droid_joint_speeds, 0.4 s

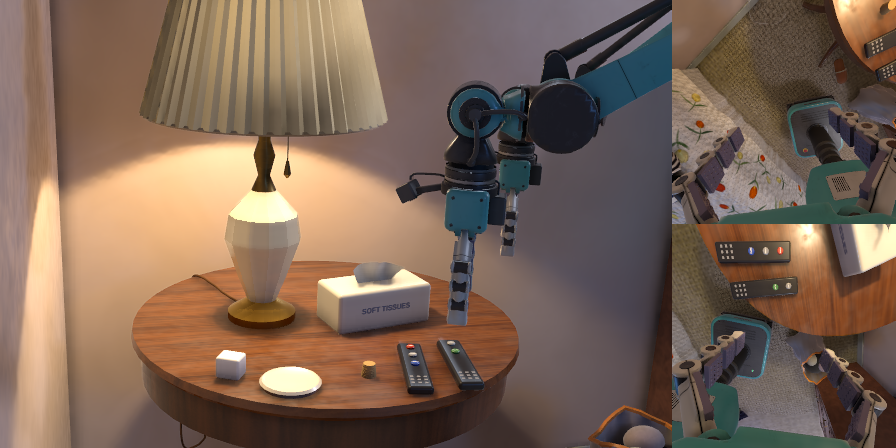R joints 14 19 133 0 90 -14, 474 -285 223, 0 0 -100, 0 -100 0, 107. L joints 1 21 122 0 90 -1, 536 191 270, 0 0 -100, 0 -100 0, 116. Torso joints 141. Camera 505 1244 660, 18 -95 -27, -98 -20 4

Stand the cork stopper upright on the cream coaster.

[-0.24, 0.35, 0.10, 0.03, -0.12, 0.15, 0.53, 0.00, 0.00, -0.01, 0.00, 0.00, 0.00, 0.00, 0.000]
